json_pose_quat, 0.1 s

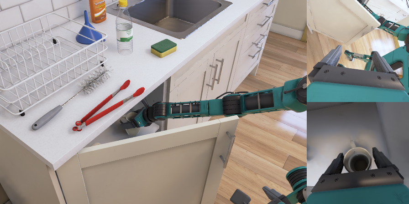R 566 -622 597, 61 -48 -63, -62 -78 0, 86. L 358 57 974, -10 -75 -66, -87 -26 43, 94. Camera 615 339 1539, -12 -75 -65, -99 14 2
{"right": {"position": [0.566, -0.622, 0.597], "rotation": [0.143, 0.852, -0.299, 0.405], "gripper": 0.086}, "left": {"position": [0.358, 0.057, 0.974], "rotation": [0.378, 0.774, -0.478, 0.168], "gripper": 0.094}}

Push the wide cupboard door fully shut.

{"right": {"position": [0.564, -0.622, 0.599]}}
